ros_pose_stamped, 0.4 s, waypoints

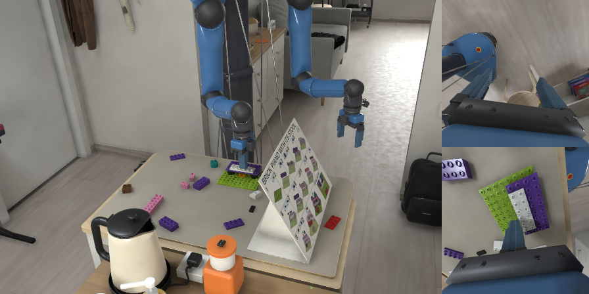R 347 -259 78, 0 0 -100, -46 89 0, 0. L 420 214 72, 0 0 -100, 100 -6 0, 94. Base. Camera 1526 -988 938, -77 41 -49, 50 86 -6
right_pose: {position: {x: 0.3474, y: -0.2593, z: 0.0782}, orientation: {x: 0.235, y: -0.972, z: 0.001, w: 0.001}}
right_gripper: {position: 0.0000}
left_pose: {position: {x: 0.4196, y: 0.2136, z: 0.0723}, orientation: {x: 0.726, y: 0.687, z: 0.003, w: 0.001}}
left_gripper: {position: 0.0940}
base: {forward: 0.0000, left: 0.0000, turn_left: 0.000}

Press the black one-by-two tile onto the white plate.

right_pose: {position: {x: 0.4465, y: -0.3029, z: 0.0663}, orientation: {x: -0.141, y: -0.990, z: -0.001, w: 0.000}}
right_gripper: {position: 0.0287}
left_pose: {position: {x: 0.4200, y: 0.2132, z: 0.0718}, orientation: {x: 0.723, y: 0.690, z: 0.000, w: 0.003}}
base: {forward: -0.0002, left: 0.0001, turn_left: 0.000}
